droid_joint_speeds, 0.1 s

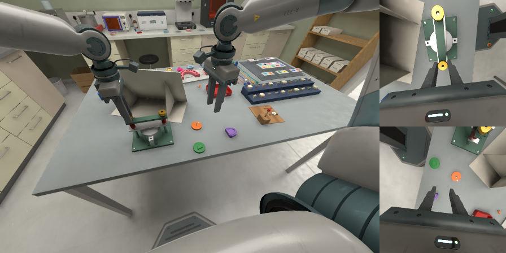R joints 138 44 -128 122 -62 73 146, 484 -243 184, 0 0 -100, 99 11 0, 44. L joints 125 23 -121 105 119 -69 156, 564 94 148, 0 0 -100, -100 2 0, 31. Torso joints 639. Camera 130 -26 503, 64 -21 -74, -31 -95 0

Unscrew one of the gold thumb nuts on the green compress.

[0.00, 0.00, 0.00, 0.00, 0.00, 0.00, 0.00, 0.66, -0.11, 0.07, 0.18, 0.02, -0.12, -0.13, -0.96, 0.82, 0.000]
